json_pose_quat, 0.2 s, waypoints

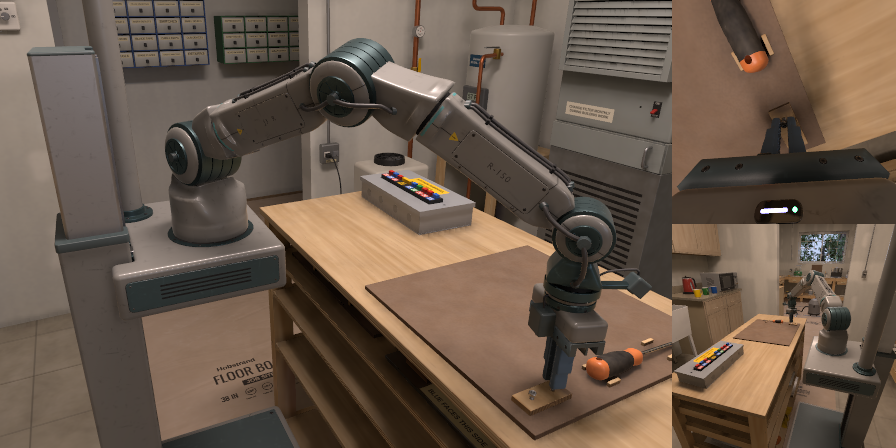R 416 -553 43, 0 0 -100, -31 -95 0, 9. Base. Camera -120 -970 521, 39 84 -38, 91 -42 0
{"arm": {"position": [0.416, -0.553, 0.043], "rotation": [0.001, 0.987, -0.159, 0.001], "gripper": 0.009}, "base": [0.000, 0.000, 0.000]}

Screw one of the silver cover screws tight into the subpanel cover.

{"arm": {"position": [0.418, -0.547, 0.084], "rotation": [0.001, 0.988, -0.153, 0.001], "gripper": 0.000}}
